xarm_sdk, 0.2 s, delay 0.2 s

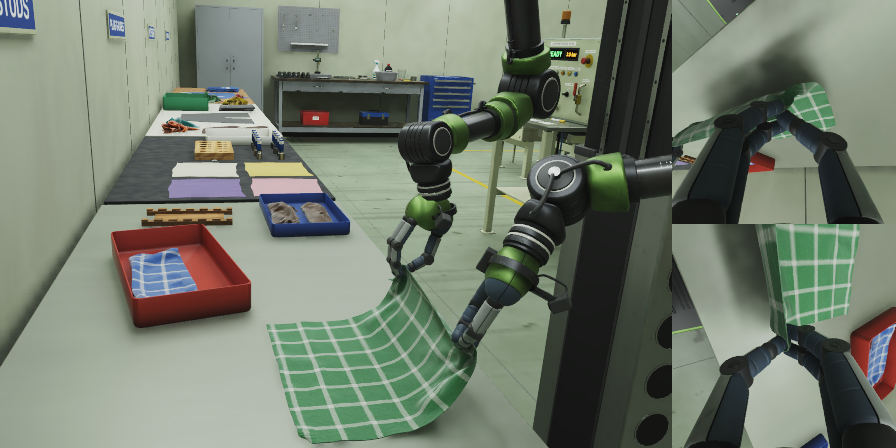R 261 -119 933, 43 6 -90, 90 -2 43, 0, tips 0 -2 145, 12 6 147, -12 5 147. L 265 164 939, 30 -28 -91, 57 82 -6, 0, tips 0 1 145, 12 -8 147, -12 -2 146. Base. Camera 618 836 1316, -22 -93 -29, -97 22 4
right.set_servo_cartesian([260.5, -118.8, 932.6, 154.5, -3.6, 90.6])
right.set_gripper_position(0)
right.move_thumb(0.0, -2.3, 145.2)
right.move_index(11.5, 5.7, 147.2)
right.move_middle(-11.5, 4.8, 146.8)
left.set_servo_cartesian([264.7, 164.0, 939.3, -176.0, 23.8, 147.0])
left.set_gripper_position(0)
left.move_thumb(0.0, 0.7, 144.6)
left.move_index(11.5, -8.2, 147.1)
left.move_middle(-11.5, -2.2, 145.6)
base.move(0.0, 0.0, 0.0)

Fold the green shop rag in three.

right.set_servo_cartesian([248.4, -118.4, 923.4, 157.1, -3.9, 90.4])
right.move_thumb(0.0, 20.3, 130.9)
right.move_index(11.5, -13.0, 136.8)
right.move_middle(-11.5, -13.0, 136.8)
left.set_servo_cartesian([252.6, 164.3, 929.5, -176.4, 21.7, 147.5])
left.set_gripper_position(1)
left.move_thumb(0.0, -19.4, 132.2)
left.move_index(11.5, 11.0, 137.8)
left.move_middle(-11.5, 12.2, 137.9)
base.move(0.0, -0.1, 0.0)
